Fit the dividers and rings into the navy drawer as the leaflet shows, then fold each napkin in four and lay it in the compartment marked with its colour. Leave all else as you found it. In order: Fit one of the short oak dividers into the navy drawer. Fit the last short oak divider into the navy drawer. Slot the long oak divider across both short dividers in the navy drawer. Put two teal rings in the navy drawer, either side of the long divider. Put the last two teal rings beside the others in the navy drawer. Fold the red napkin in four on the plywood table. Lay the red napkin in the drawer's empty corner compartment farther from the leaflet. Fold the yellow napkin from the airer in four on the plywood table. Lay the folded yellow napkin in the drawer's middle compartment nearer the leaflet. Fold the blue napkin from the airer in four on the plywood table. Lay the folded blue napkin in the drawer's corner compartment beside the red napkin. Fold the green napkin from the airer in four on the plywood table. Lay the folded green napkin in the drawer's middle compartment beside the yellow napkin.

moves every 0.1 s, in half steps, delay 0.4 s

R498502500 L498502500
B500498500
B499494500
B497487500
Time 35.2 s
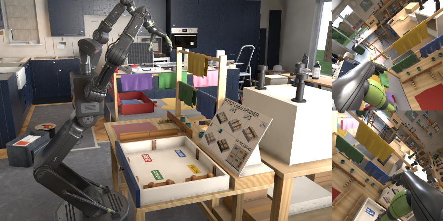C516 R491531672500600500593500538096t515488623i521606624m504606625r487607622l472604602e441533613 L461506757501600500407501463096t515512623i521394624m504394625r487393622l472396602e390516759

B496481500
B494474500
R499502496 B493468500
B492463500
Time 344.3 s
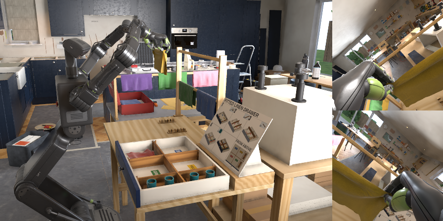C516 R498534682536593511588463529000t514546621i518556626m502551623r490543556l478542550e453532600 L480534739536593512412538471000t518457623i523446626m505455622r490457556l478458551e385540760

hold
hold
hold
hold
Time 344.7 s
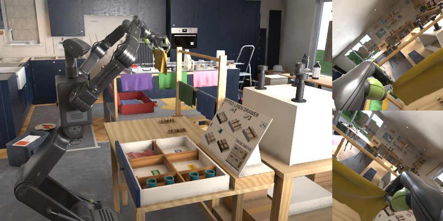C516 R498534682536593511588463529000t514546621i518556626m502551623r490543556l478542550e453532600 L480534739536593512412538471000t518457623i523446626m505455622r490457556l478458551e385540760

hold
hold
hold
R495512497 L495512497
R491524495498500502500 L491524495498500502500
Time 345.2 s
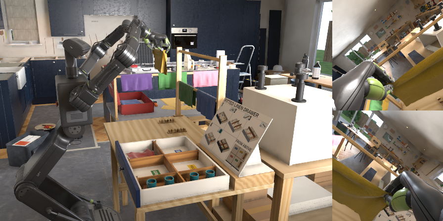C516 R498534682536593511588463529000t514546621i518556626m502551623r490543556l478542550e453532600 L480534739536593512412538471000t518457623i523446626m505455622r490457556l478458551e385540760

R489536493499500504500 L489536493499500504500
R489544492499500506500 L487544492499500506500
R486554490499500506500 L484554490499500506500
R482562490497500508500 L482562488497500508500
R480570489497500508500e511518478 L480572487497500508500e488520518
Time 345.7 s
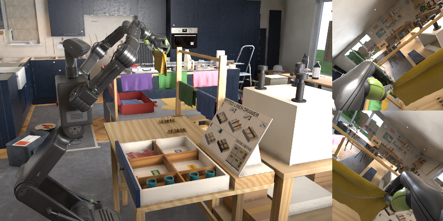C516 R498537681535593511588464529000t514546621i518556626m502551623r490543556l478542550e454534598 L479537739535593511412537471000t518457623i523446626m505455622r490457556l478458551e384542762

R480576489497500508500e511518476 L480576485497500510500e488520518
R480580487497500510500e513522478 L480578485497500510500e490522518
R480580487497500510500e516524482 L480578487495500511500e492524517
R480578487497500508500e516524484 L480580487495502511500e492524517
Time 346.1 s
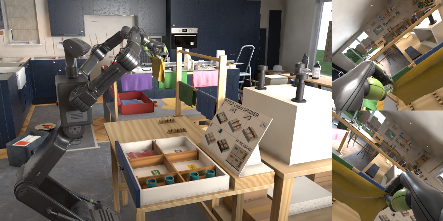C516 R494549679530595510590469529000t514546621i518556626m502551623r490543556l478542550e457538594 L476549737530595510410532470000t518457623i523446626m505455622r490457556l478458551e382546766

R480578489497500508500e514524486 L480580487497502510500
R480580489495500511500e514524488 L480578485497500508500
R480580487495500511500e515526490 L478578485497500508500
R480578489497498508500e513526490 L480578485497500508500
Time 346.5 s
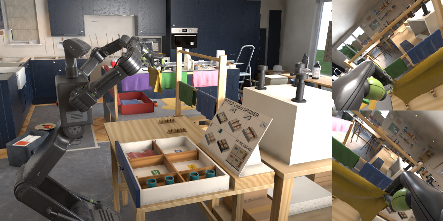C516 R490566677524597508592475530000t514546621i518556626m502551623r490543556l478542550e460543589 L472566734523597508408525469000t518457623i523446626m505455622r490457556l478458551e381551770

R480578489497498508500e513526492 L480580487497500510500
R482580488497500508500e513526494 L482580488497500510500
R482580490497500508500 L482580488497500508500
R483580492497500508500 L482582488497500507500
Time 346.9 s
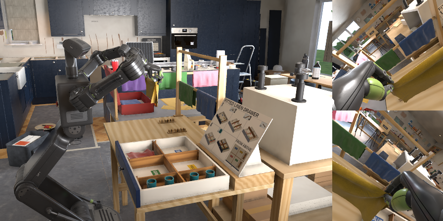C516 R486583674517598505594482530000t514547621i518557626m502551623r490543556l478542550e463548587 L467582731517598506407518469000t518457623i523446627m505455622r490457556l478458551e380556772

R485580492499500506500 L482582490497500507500
R484582490499500506500 L484580490497500507500
R484580490497500507500e512530502 L484580490499500506500e507524505
R485576492497500507500e511526507 L484576490499500506500
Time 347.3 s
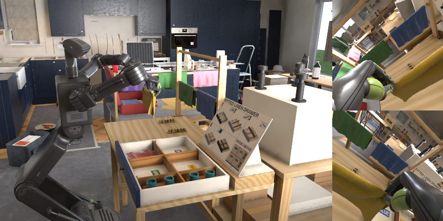C516 R482600672511599503594488531000t514547621i518557626m502551623r490543556l478542550e467554586 L463600729511599504406511469000t518457623i523446627m505455622r490457556l478458551e381562775

R487570494499500506500e511528507 L487570492499500506500
R489560493499500504500 L489560493499500506500
R491548493499500504500 L491548493499500504500
R491534495 L491534495
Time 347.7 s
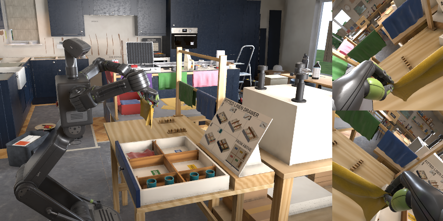C516 R479619670506600502595494531000t514547621i518557626m502551623r490543556l478542550e470561587 L460618727506600502405506468000t518457623i523446627m505455622r490457556l478458551e382568776

R493524497 L493524497
R494520499 L493520497498500502500
R496520499500500502500 L495518497
L498512498
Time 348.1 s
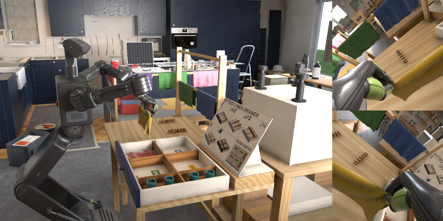C516 R477629669503600501595497531000t514547621i518557626m502551623r490543556l478542550e471567588 L458628725502600501405503468000t518457623i523446627m505455622r490457556l478458551e384572776

L498506498
R498502498
R498502498
hold
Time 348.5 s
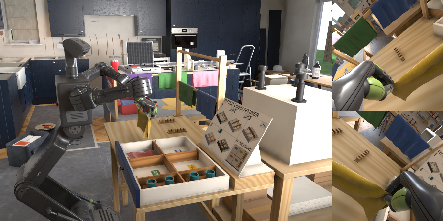C516 R476633669502600501595498531000t514547621i518557626m502551623r490543556l478542550e472569588 L457632725502600500405502468000t518457623i523446627m505455622r490457556l478458551e384574776

hold
R498500500 L498500500
L496500503
hold
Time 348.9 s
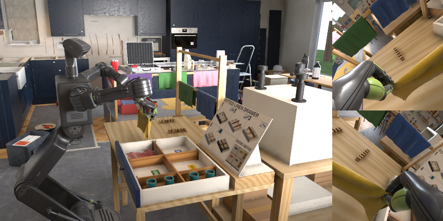C516 R476633669502600501595498531000t514547621i518557626m502551623r490543556l478542550e472569588 L457632725502600500405502468000t518457623i523446627m505455622r490457556l478458551e384574777

hold
L500502498
hold
hold
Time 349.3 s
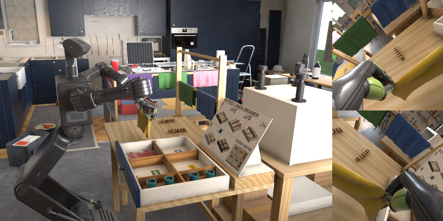C516 R476633669502600501595498531000t514547621i518557626m502551623r490543556l478542550e472569588 L457632725502600500405502468000t518457623i523446627m505455622r490457556l478458551e384574777

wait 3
R500512500 L500512500
R502524502 L502524500
R504532501 L502532500
R506534501e503512508 L504534501
R508534501498500500500 L507534503
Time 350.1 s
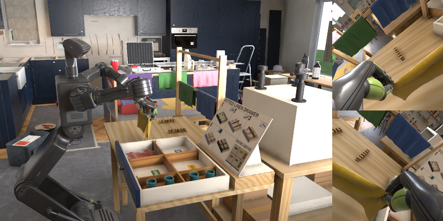C516 R476633669502600501595498531000t514547621i518557626m502551623r490543556l478542550e472569588 L457633725502600500405502468000t518457623i523446627m505455622r490457556l478458551e384575777

R510534503 L511534505500500502500
R515532504498500502500 L515532504499500504500
R517532504499500504500 L517530504499500504500e517504492
R519530505499500506500 L519530505499500504500
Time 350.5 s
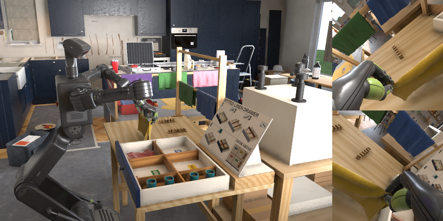C516 R478640669501600500595499531000t514547621i518557626m502551623r490543556l478542550e473572590 L459640726502600500405502468000t518457623i523446627m505455622r490457556l478458551e386578777

R519528505 L521528507499500504500
R519528505499500504500 L519528507499500504500
R521530505499500504500 L519528505499500504500
R521530507499498506500 L519530507499500504500
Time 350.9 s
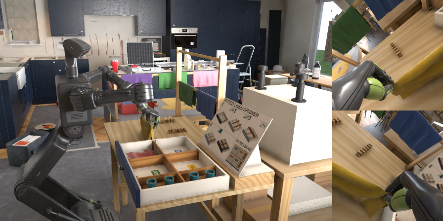C516 R481647671498600499595502531000t514547621i518557626m502551623r490543556l478542550e474576591 L462647727498600499405498468000t518457623i523446627m505455622r490457556l478458551e389580775

R521528507499500506500e502506512 L521528507499500504500
R521526507499500506500 L523526507499500506500
R523526507499500504500 L523526507499500506500
R523526507499500504500 L523524507499500504500
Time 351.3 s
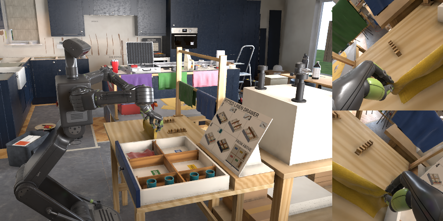C516 R486653672494600498595506531000t514547621i518557626m502551623r490543556l478542550e475580592 L467653729494600498405494469000t518457623i523446627m505455622r490457556l478458551e392583774

R523526507499500506500 L523526507497500505500
R523524507499500506500 L525526507497500507500e520504487
R523524507499500506500 L523524509499500506500
R525526507499500506500 L523524509499500506500
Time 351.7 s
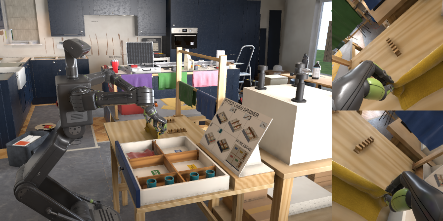C516 R491659674490599496594511531000t514547621i518557626m502551623r490543556l478542550e475582595 L472658730490599497406489468000t518457623i523446627m505455622r490457556l478458551e396586772

R525526507499500506500 L523526509499500506500
R523524509497500507500 L525524507499500506500
R523522509497500507500 L525524507497500507500
R521520505499500506500 L519520507497500505500
